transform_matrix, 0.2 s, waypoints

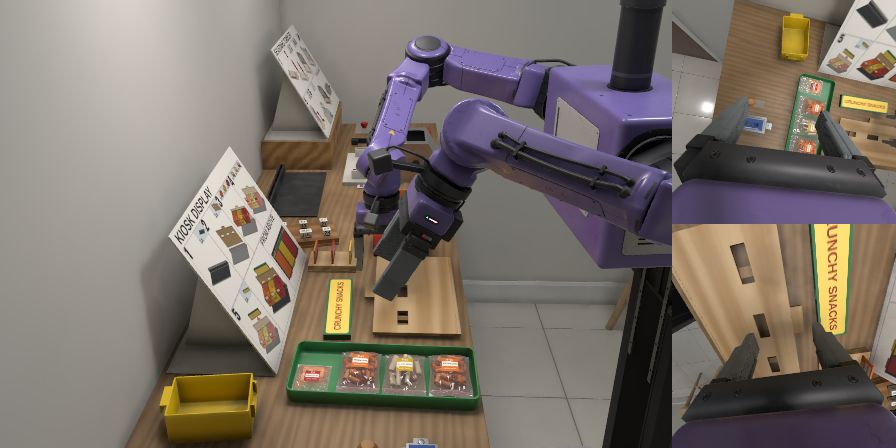R 443 -96 79, 0 0 -100, 99 -10 0, 75. L 469 289 284, 50 -4 -87, -9 -100 0, 94. Base. Camera 539 1068 725, -1 -90 -43, -100 2 -3
right matrix: 0.103 0.995 -0.005 0.443 0.995 -0.103 -0.001 -0.096 -0.001 -0.004 -1.000 0.079; gripper: 0.075
left matrix: 0.862 -0.086 0.500 0.469 -0.077 -0.996 -0.040 0.289 0.502 -0.003 -0.865 0.284; gripper: 0.094
base: 0.000 0.000 0.000

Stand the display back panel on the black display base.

right matrix: 0.101 0.995 -0.004 0.444 0.995 -0.101 0.001 -0.098 0.001 -0.004 -1.000 0.038
left matrix: 0.862 -0.086 0.500 0.469 -0.077 -0.996 -0.040 0.289 0.502 -0.004 -0.865 0.284
